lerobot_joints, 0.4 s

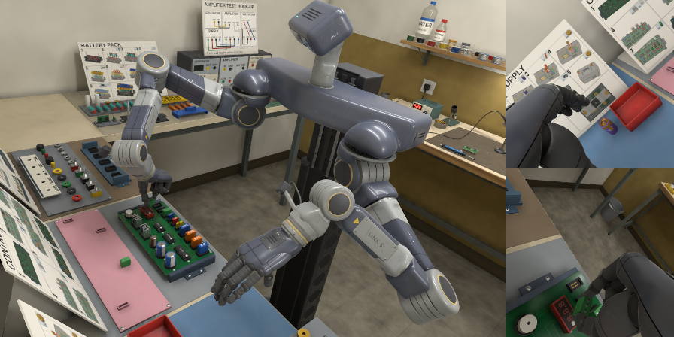R joints 37 103 -114 90 -65 101 18, 379 -252 80, 0 0 -100, -88 -47 0, 9, tips 15 30 124, 16 63 125, 6 45 63, -10 42 56, -22 41 51. L joints 73 62 -64 128 56 -84 27, 440 235 191, 19 -4 -98, -96 20 -20, 96, tips 15 12 123, 21 -106 124, 4 -106 125, -13 -107 122, -28 -104 102. Torso joints 560. Base. Camera 832 599 741, -62 -62 -48, -75 64 14
{"right_j1.pos": 37.1, "right_j2.pos": 102.5, "right_j3.pos": -114.3, "right_j4.pos": 90.3, "right_j5.pos": -64.6, "right_j6.pos": 101.4, "right_j7.pos": 18.4, "right_grip.pos": 9, "right_thumb_x.pos": 15.1, "right_thumb_y.pos": 30.0, "right_thumb_z.pos": 123.9, "right_index_x.pos": 15.6, "right_index_y.pos": 63.1, "right_index_z.pos": 125.5, "right_middle_x.pos": 6.2, "right_middle_y.pos": 45.2, "right_middle_z.pos": 63.1, "right_ring_x.pos": -10.3, "right_ring_y.pos": 41.8, "right_ring_z.pos": 56.3, "right_little_x.pos": -21.6, "right_little_y.pos": 41.1, "right_little_z.pos": 51.1, "left_j1.pos": 73.2, "left_j2.pos": 62.2, "left_j3.pos": -64.0, "left_j4.pos": 128.3, "left_j5.pos": 56.2, "left_j6.pos": -83.9, "left_j7.pos": 26.9, "left_grip.pos": 100, "left_thumb_x.pos": 15.1, "left_thumb_y.pos": 12.0, "left_thumb_z.pos": 123.1, "left_index_x.pos": 21.1, "left_index_y.pos": -105.7, "left_index_z.pos": 124.2, "left_middle_x.pos": 4.0, "left_middle_y.pos": -106.2, "left_middle_z.pos": 125.3, "left_ring_x.pos": -12.5, "left_ring_y.pos": -106.9, "left_ring_z.pos": 121.5, "left_little_x.pos": -28.1, "left_little_y.pos": -104.4, "left_little_z.pos": 102.2, "t1.pos": 559.9, "forward.pos": 0.0, "left.pos": 0.0, "turn_left.pos": 0.0}

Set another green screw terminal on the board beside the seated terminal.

{"right_j1.pos": 45.4, "right_j2.pos": 100.2, "right_j3.pos": -115.2, "right_j4.pos": 92.9, "right_j5.pos": -56.8, "right_j6.pos": 94.6, "right_j7.pos": 35.8, "right_grip.pos": 0, "right_thumb_x.pos": 16.3, "right_thumb_y.pos": 40.0, "right_thumb_z.pos": 121.6, "right_index_x.pos": 16.4, "right_index_y.pos": 52.1, "right_index_z.pos": 122.3, "right_middle_x.pos": 6.2, "right_middle_y.pos": 45.2, "right_middle_z.pos": 63.0, "right_ring_x.pos": -10.5, "right_ring_y.pos": 42.1, "right_ring_z.pos": 56.1, "right_little_x.pos": -21.1, "right_little_y.pos": 40.8, "right_little_z.pos": 51.8, "left_j1.pos": 73.2, "left_j2.pos": 62.2, "left_j3.pos": -64.1, "left_j4.pos": 128.2, "left_j5.pos": 56.1, "left_j6.pos": -83.9, "left_j7.pos": 26.8, "left_grip.pos": 100, "left_thumb_x.pos": 15.1, "left_thumb_y.pos": 12.0, "left_thumb_z.pos": 123.1, "left_index_x.pos": 21.1, "left_index_y.pos": -105.7, "left_index_z.pos": 124.2, "left_middle_x.pos": 4.0, "left_middle_y.pos": -106.2, "left_middle_z.pos": 125.3, "left_ring_x.pos": -12.5, "left_ring_y.pos": -106.9, "left_ring_z.pos": 121.5, "left_little_x.pos": -28.1, "left_little_y.pos": -104.4, "left_little_z.pos": 102.2, "t1.pos": 559.9, "forward.pos": 0.0, "left.pos": -0.1, "turn_left.pos": 0.0}
